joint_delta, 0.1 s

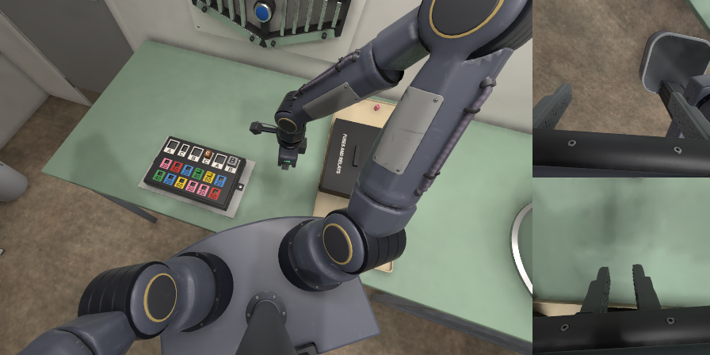R joints -2 28 9 129 -45 35 -18, 336 -157 108, 0 0 -100, 93 -36 0, 25. L joints -7 -30 -33 106 -34 92 -20, 171 461 356, 0 0 -100, 10 -99 0, 110. Torso joints 573. Base. Head -15 66. Camera 29 -14 744, 39 -10 -91, -26 -97 0

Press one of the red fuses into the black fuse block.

R609446482536485473361500 L500500501500500500500500 B500500500
